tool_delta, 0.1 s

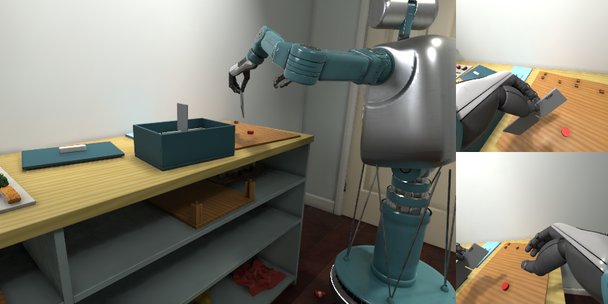R 233 52 1344, -66 56 -49, -63 -6 78, 19, tips 15 30 124, 24 63 126, 6 63 125. L 53 65 1169, 12 87 48, 99 -11 -4, 0, tips 14 -42 124, 24 -53 125, 6 -54 125. Base. Camera 1068, 1 27 96, 100 -2 0

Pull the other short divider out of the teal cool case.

R509501499500492499500t500500500i500500500 L519520514492510514500t508452466i493527484m498524484
